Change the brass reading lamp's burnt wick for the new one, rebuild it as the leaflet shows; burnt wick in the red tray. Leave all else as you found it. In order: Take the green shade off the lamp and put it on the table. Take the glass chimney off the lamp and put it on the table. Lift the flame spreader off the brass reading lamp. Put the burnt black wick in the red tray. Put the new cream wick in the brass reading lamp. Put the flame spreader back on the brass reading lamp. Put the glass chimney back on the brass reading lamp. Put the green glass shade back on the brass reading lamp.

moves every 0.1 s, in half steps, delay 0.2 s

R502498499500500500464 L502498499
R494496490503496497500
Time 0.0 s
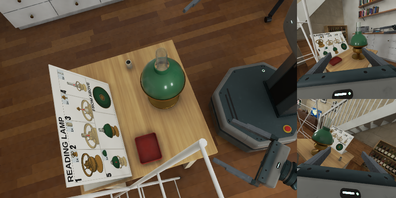C568 R509672422427507432434471569128e611721506 L542683284415507552552494585128e667729254

R480492476506492493500
R463488456513486489500e400442531
R451486442517482484500e367418534
R447484433523478482500e351394536
R450482429522478480500e348400513
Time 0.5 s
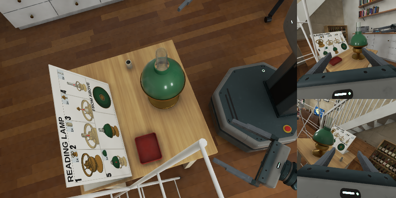C568 R505671417431513429429471564092e603718507 L542683283415507552552494585128e667729254

R454480428522478480500 L503498501
R458480422523476478500
R462480414525474477500
R469478407527472476500
R476476402527472476500
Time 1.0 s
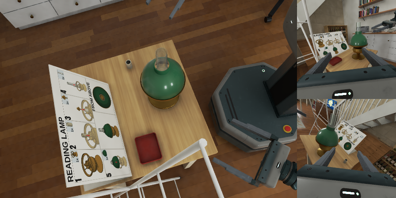C568 R494668402446533423416473548092e573700509 L542683284415507552552494585128e667729254

R486474400527472476500
R495474396527472476500
R505474395529470476500
R515474393529470476500
R524474392529472476500
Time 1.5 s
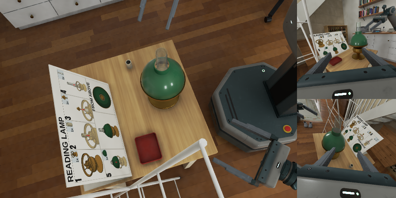C568 R490663382469555423405482525092e544685490 L542683284415507552552494585128e667729254

R532474390527472476500
R532476403524476480500
R529480422519480484500
R521486451513488489500
R514490475
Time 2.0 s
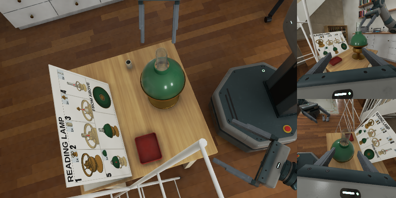C568 R495659360495573432400496503092e525668465 L542683283415507552552494585128e667729254

hold
hold
R501498502500500500500
hold
hold
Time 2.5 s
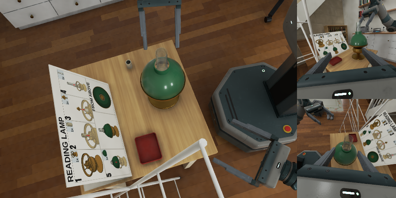C568 R497657355500576435400500499092e521663457 L542683283415507552552494585128e667729254

R501506487
R503516469
R503532447
R503540436e497530449
R502542441e499532453
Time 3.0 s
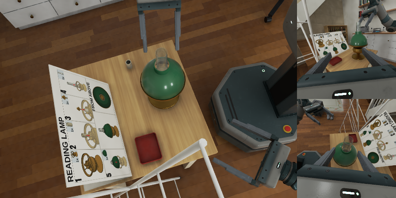C568 R496659352501576435400500499092e521664455 L542683283415507552552494585128e667729254

R501540454498500501500e501530465
R502536471
R503530486
R502520495
hold
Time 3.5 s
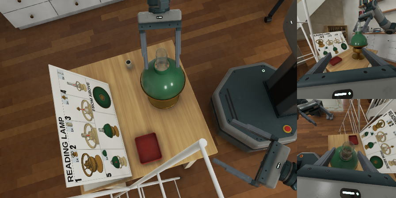C568 R497667342501576435400500499092e521669448 L542683283415507552552494585128e667729254

hold
hold
R503498503500500500460
hold
hold
hold
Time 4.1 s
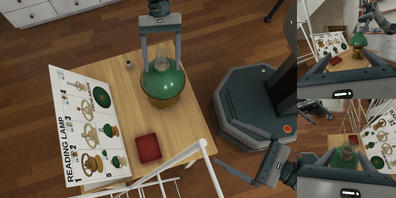C568 R497670341501576434400500499087e521671447 L542683283415507552552494585128e667729255

R501498502500500500493
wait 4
R501480502
R501460504
R503424503
R503396503
R503372503
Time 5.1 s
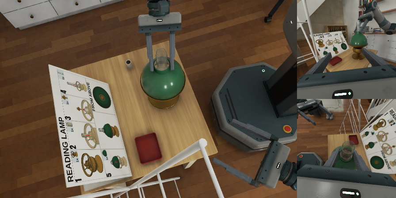C568 R496668341501576435400500499056e521669447 L542683283415507552552494585128e667729254

R503358503
R503352501
R503350497498502501500
R510356483499508503500e496394457
R518364465499514503500e500398442
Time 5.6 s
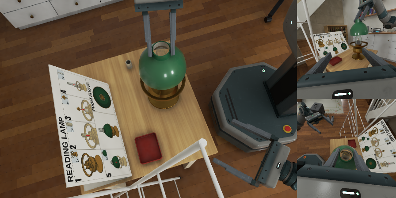C568 R497644341501576435400501499056e517651442 L542683283415507552552494585128e667729255

R531388436499526503500e504410434
R542414410498536501500
R549446390498544501500
R554474382498546501500
R553502380498548501500
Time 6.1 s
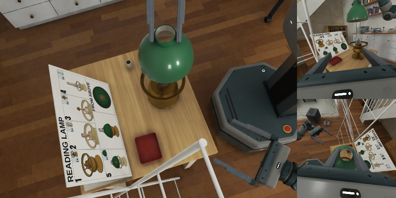C568 R500619332493576435401500511056e517631431 L542683283415507552552494585128e667729255

R555526383498546501500
R550552394498542501500
R545576407498538501500e514522415
R535602430499530498500e506550435
R528620450499520498500e500572457
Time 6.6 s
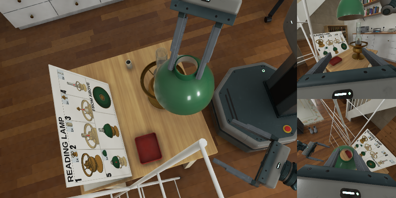C568 R511620308471576441410500543056e520622413 L542683283415507552552494585128e667729255

R517632472499512498500e494584481
R510638487500506500500e492594497
R505640496
R504640500
R503640503
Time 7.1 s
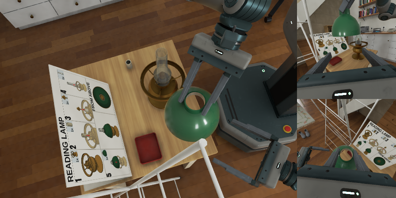C568 R515644297463575446417500556056e521636404 L542683283415507552552494585128e667729254

R503640503
R503642503
R503642503
R503636503
R503626503
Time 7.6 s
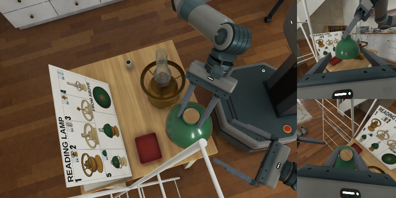C568 R515674296463575446418500557056e520656408 L542683283415507552552494585128e667729254

R504604505
R504576505
R503542503
hold
hold
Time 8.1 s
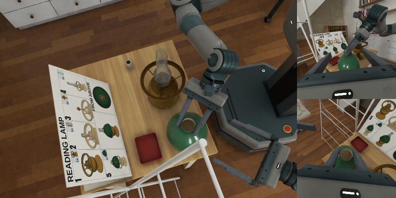C568 R516699296463575446418500557056e523673412 L542683283415507552552494585128e667729254

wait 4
R503494503
hold
hold
R501502504
R501508504
R503514503
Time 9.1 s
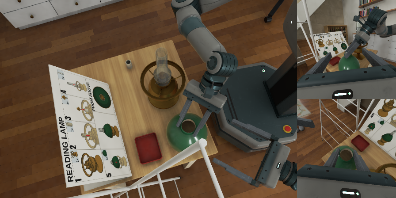C568 R516701296463576446417500556056e523674412 L542683283415507552552494585128e667729254

R503514503
R503510503
R501506504500500500526
hold
hold
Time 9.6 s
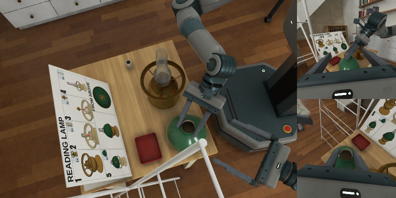C568 R516704297463575446418500557056e524676413 L542683283415507552552494585128e667729254

hold
hold
R503498501
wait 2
R506478509
R512458519 L499496503498500501460
R523434541 L480492510494504496460
R531424563 L458484519488510492473
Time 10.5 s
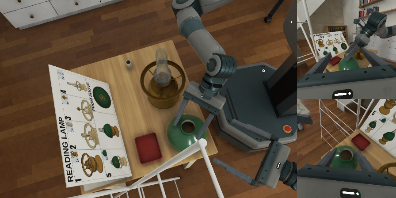C568 R516704297463576446418500557082e524676413 L542683283415507552552494585128e667729254

R533428584 L432476534481516484500
R531442600 L416472542477520479500
R524458603 L415470547475520480500e357392378
R516470599 L424470547475518480500e372370383
R509478593 L434472546476516482500e387358394
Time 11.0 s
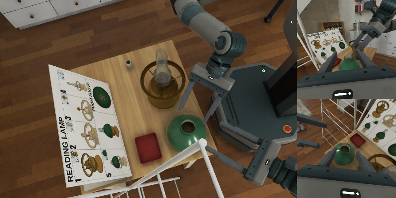C568 R521691309463575446418500557082e521670421 L533680288420517557558497582080e652722241

R503482589 L443474546477516481500e384374424
R497486589 L448474549478516483500
R494490588 L450474552478516483500
R490492594 L452472562477518481500
R488496600 L453470570475520480500
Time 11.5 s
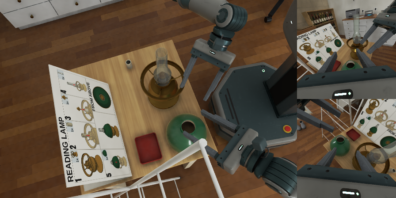C568 R523686328463575446418500557082e520668437 L518675297431537562567501574080e626697222

R484496605 L455466581474522478500
R480498613e531500627 L457462592471524477500
R480498611e537494630 L462460604469524476500
R483498597 L470460613469524476500
R489498571 L477462610470522478500
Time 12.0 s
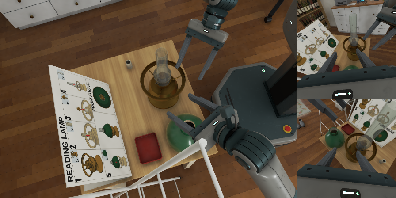C568 R520685348463575446418500557082e523669459 L508669311447557563578502563080e593686228

R495498541 L486468594475520480500
L493474569481514486500
L498484539488508492500
hold
hold
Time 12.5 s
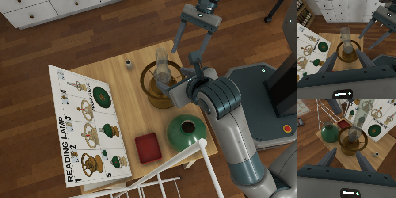C568 R517686362463575446417500556082e528668475 L503663332467576557587500550080e564669245

L503498501
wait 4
R502500499 L503496501
hold
hold
hold
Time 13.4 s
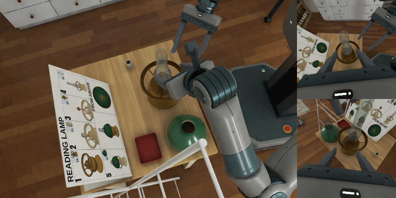C568 R517685362463576446418500557082e528668475 L503662334469577555587500549080e561667247

L494506517
L484514535
L470526559502500499500
L462532571
L463538570
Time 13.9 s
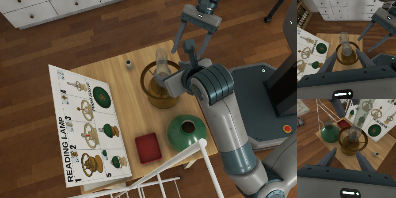C568 R517686362463576446418500557082e528668475 L501663337469577555587500549080e560667249

L470536559
L481534540
L489530522501500502500
L497522508
hold
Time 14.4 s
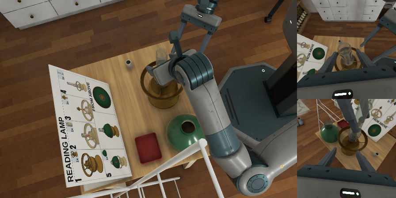C568 R517686362463576446418500557082e528668475 L494671349470577556587499549080e554671258

hold
hold
L503498501500500500460
L503498501500500500460
L503498501500500500472
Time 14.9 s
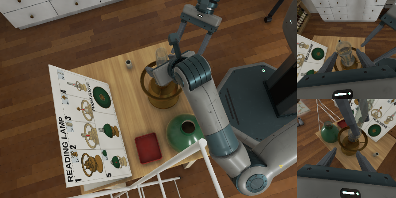C568 R517686362463576446418500557082e528668475 L494673350469577556587500548078e555673258

hold
L502498499500500500493
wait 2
R502498499 L502484499500500500504
L502466499
L503434501e480462514
L501408502e473444519
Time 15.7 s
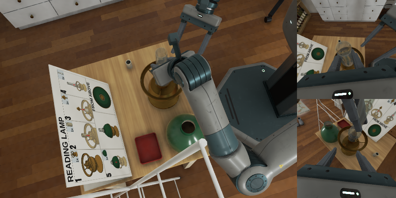C568 R517686362463576446418500557082e528668475 L494672349469577556587499548038e555673258

L490388506500494500500
L470386510500488500500
L437416521500476500500
L405454531499466503500
L383492536499458503500
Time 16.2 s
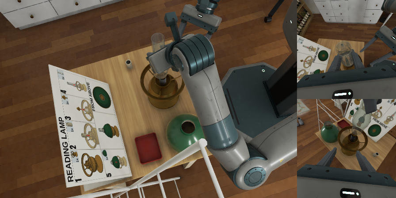C568 R517686362463576446418500557082e528668475 L491654350468577555586499552038e550661262

L375514537499454503500
L377534536501454502500
L383552536501454502500
L396574531499460503500
L412592527499466503500e487544559
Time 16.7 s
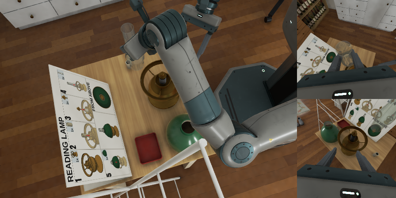C568 R517686362463576446418500557082e528668475 L467654358454578543568499574038e542652275

L432610518499474503500e495566547
L451622513501480502500e504578531
L469630508501486502500e510580515
L482634503
L492630501501496502500
